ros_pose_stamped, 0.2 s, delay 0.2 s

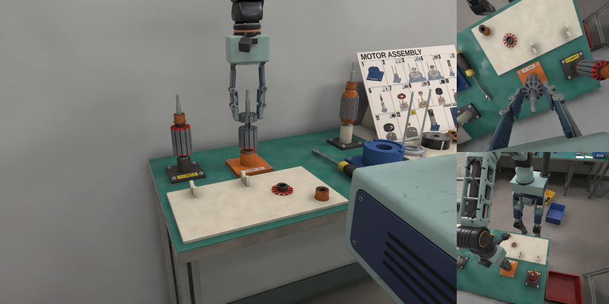R 645 87 150, 0 0 -100, 8 100 0, 49. Base. Camera -102 312 362, 90 -21 -38, -24 -97 -4
pose: {position: {x: 0.6454, y: 0.0867, z: 0.1503}, orientation: {x: 0.038, y: 0.999, z: 0.002, w: 0.002}}
gripper: {position: 0.0488}
base: {forward: 0.0000, left: 0.0000, turn_left: 0.000}

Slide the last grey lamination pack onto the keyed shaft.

pose: {position: {x: 0.6454, y: 0.0867, z: 0.1476}, orientation: {x: 0.038, y: 0.999, z: 0.002, w: 0.002}}
gripper: {position: 0.0392}
base: {forward: 0.0000, left: -0.0003, turn_left: 0.000}
